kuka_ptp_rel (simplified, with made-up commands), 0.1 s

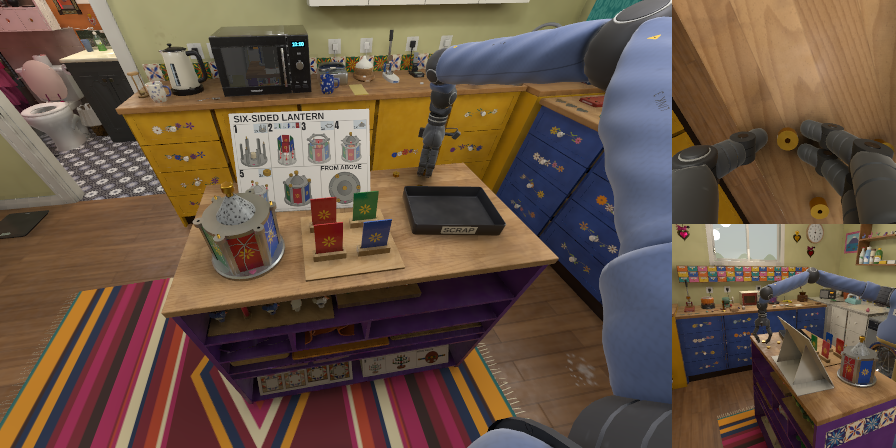R joints 111 37 -132 64 -71 26 -37, 941 -517 22, 0 -1 -100, -88 47 -1, 36, tips 0 -31 177, 15 28 178, -15 28 178. Torso joints 574. Camera 138 -22 555, 72 -13 -68, -18 -98 0

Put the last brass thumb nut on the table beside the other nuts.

PTP_REL {A1 0.14, A2 -0.04, A3 0.01, A4 -0.04, A5 -0.16, A6 0.08, A7 -0.07}
GRIP(40.3)
